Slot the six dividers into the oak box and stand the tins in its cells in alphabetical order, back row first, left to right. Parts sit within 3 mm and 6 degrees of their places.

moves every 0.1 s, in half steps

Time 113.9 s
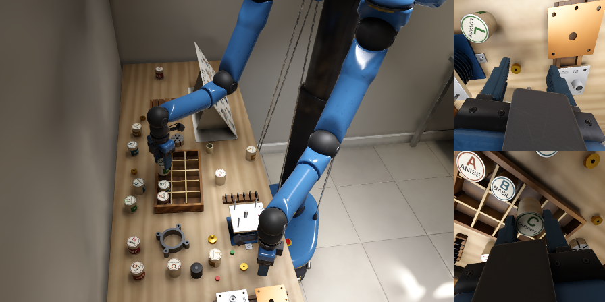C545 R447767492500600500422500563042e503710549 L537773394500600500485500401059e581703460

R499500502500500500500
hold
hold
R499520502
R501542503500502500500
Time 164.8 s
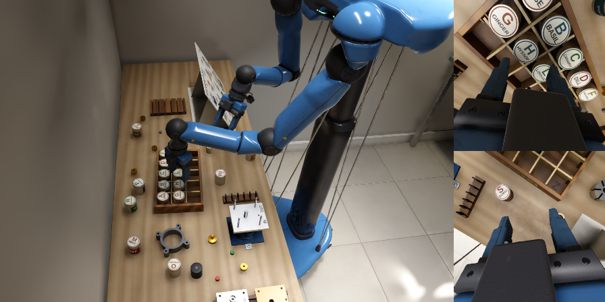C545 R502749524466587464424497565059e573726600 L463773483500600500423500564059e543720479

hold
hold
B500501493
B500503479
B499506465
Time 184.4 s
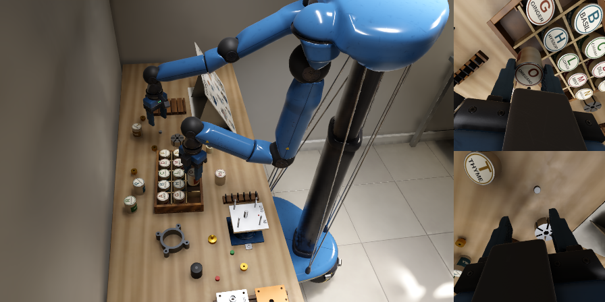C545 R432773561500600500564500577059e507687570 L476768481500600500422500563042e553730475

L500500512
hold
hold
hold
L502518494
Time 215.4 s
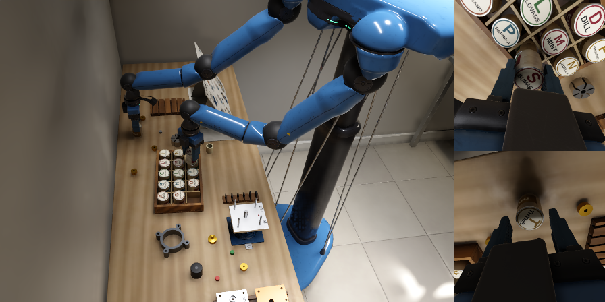C545 R408782562500600500483500599059e485703562 L472773509500600500423500563042e547715482

L504472498
L523466493
L551470487
L574482481
L588494478
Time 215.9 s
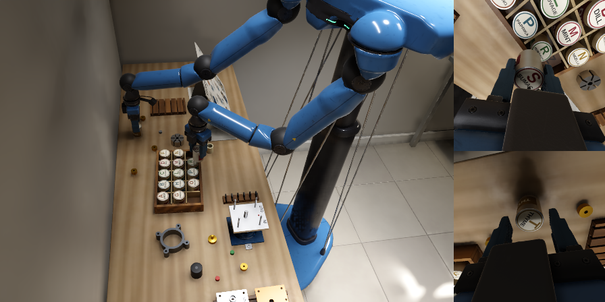C545 R408783562501600500483500599059e485703562 L482766506500600500423500563042e556721479

L591514477
L582532479
L555558485
L526576493
L511576498
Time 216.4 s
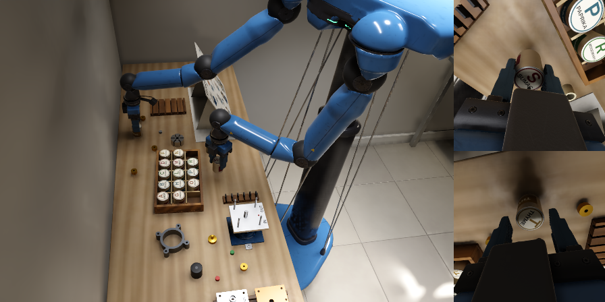C545 R408782562500600500483500599059e485703562 L499778502500600500423500563042e573727473

R500500500 L503564499
L500546500
L500528500
L500514500
hold
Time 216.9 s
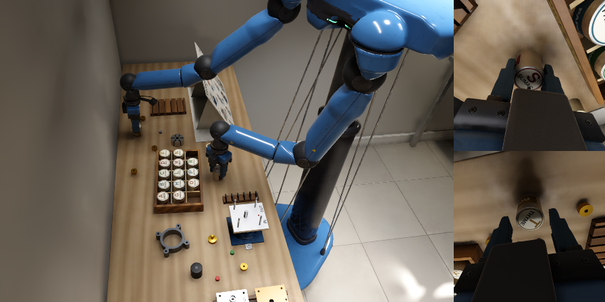C545 R408782562500600500483500599059e485703562 L500789502500600500423500563042e574728473

hold
hold
L497500501500500500500
hold
L500500500
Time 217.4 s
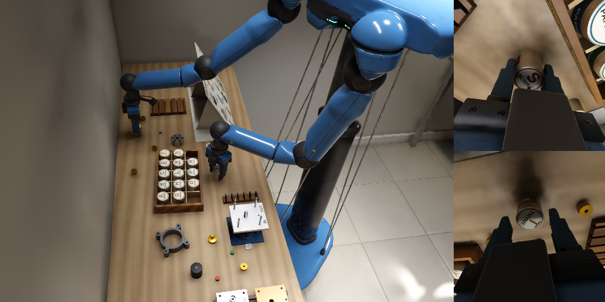C545 R408782562500600500483500599059e485703562 L499789502499600500423500563042e574728473

hold
hold
L500498500
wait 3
L500500500500500500517
hold
hold
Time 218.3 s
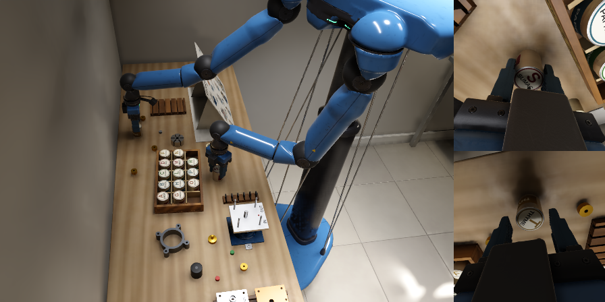C545 R408782562500600500483500599059e485703562 L499789502500600500423500563042e574728473

hold
hold
hold
L502496501
L503480499
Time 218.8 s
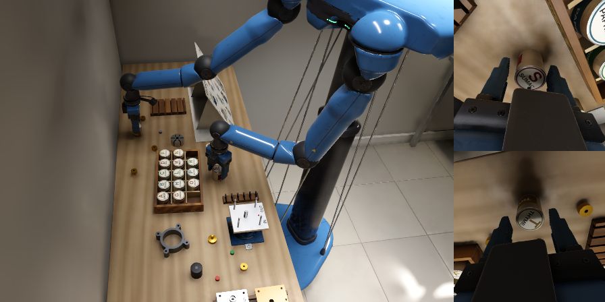C545 R408782562500600500483500599059e485703562 L499788502500600500423500563059e574728473

L502460497
L488442485
L471436472
L448454455
L432480443
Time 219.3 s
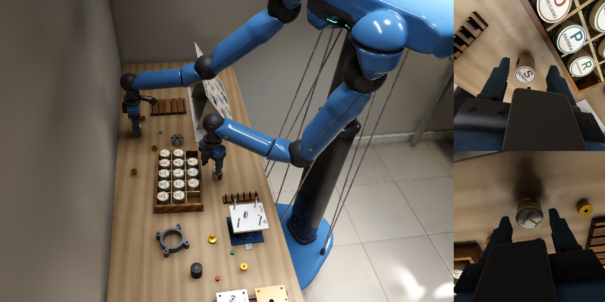C545 R408782562500600500483500599059e485703562 L491774494499600500423499563059e569726472

L428496438
L432502440
L446502454
L464500467
L482500484
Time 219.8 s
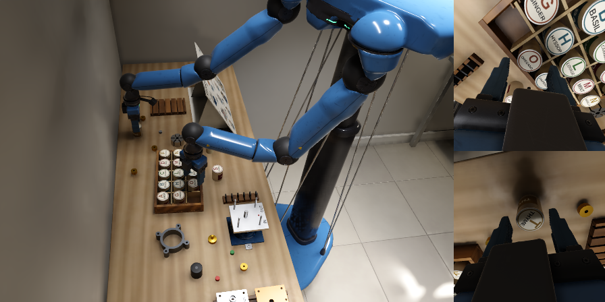C545 R408783562500600500483500599059e485703562 L476775481500600500423500563059e556721470

hold
hold
hold
hold
hold
L502520501
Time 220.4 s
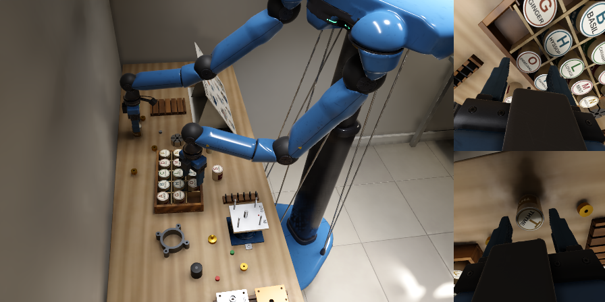C545 R408782562500600500483500599059e485703562 L476775481500600500423500563059e555721470

L503540502
L503542502
L502534501500500500500
L500520500
hold
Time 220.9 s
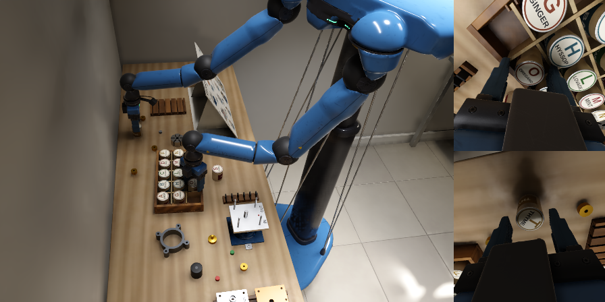C545 R408782562500600500483500599059e485703562 L477784481500600500423500563059e555721470

hold
L500498500500500500474
hold
hold
hold
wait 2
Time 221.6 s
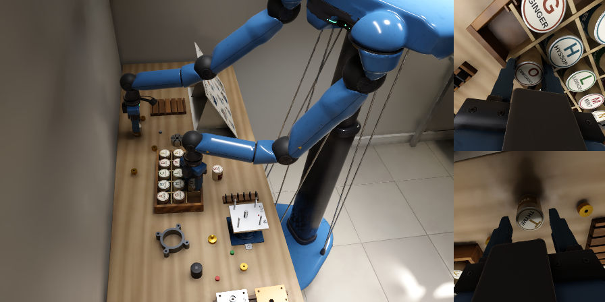C545 R408782562500600500483500599059e485703562 L476784481500600500423500563042e555721470

hold
hold
L500482500
L500464500
L503450499
L503442499
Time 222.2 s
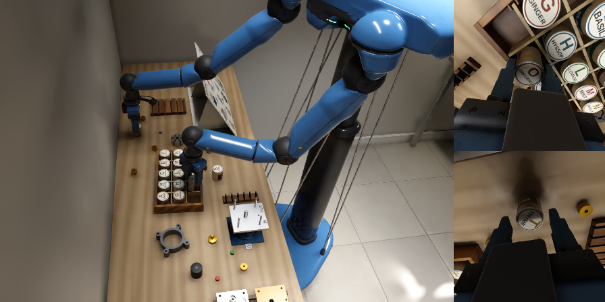C545 R408783562500600500483500599059e485703562 L476777481500600500423500563042e556721470

L502444494
L501454487
L502468471
L504482457
L505494451
